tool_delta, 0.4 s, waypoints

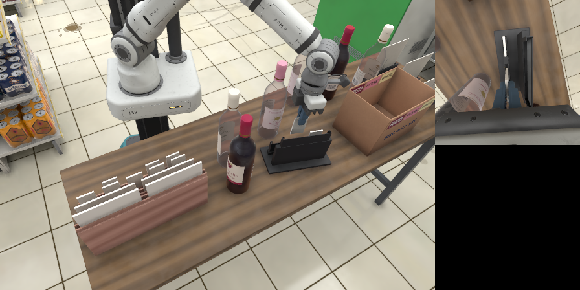R 273 661 654, -1 100 -1, 19 0 -98, 4. Camera 822, 2 77 64, 100 -2 0

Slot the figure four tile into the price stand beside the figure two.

R501499524500500500496
